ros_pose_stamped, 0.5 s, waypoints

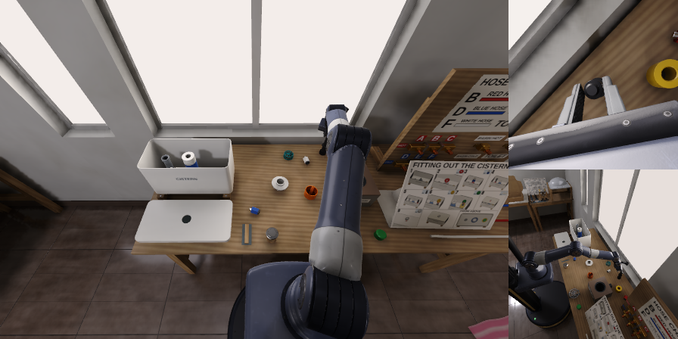R 793 -232 132, 40 -24 -88, -49 -87 1, 29. Base. Camera 18 153 802, 63 0 -78, 0 -100 0
pose: {position: {x: 0.7931, y: -0.2325, z: 0.1319}, orientation: {x: 0.939, y: -0.246, z: 0.232, w: 0.066}}
gripper: {position: 0.0288}
base: {forward: 0.0000, left: 0.0000, turn_left: 0.000}

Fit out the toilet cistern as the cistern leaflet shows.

pose: {position: {x: 0.7931, y: -0.2315, z: 0.1638}, orientation: {x: 0.939, y: -0.246, z: 0.232, w: 0.066}}
gripper: {position: 0.0137}
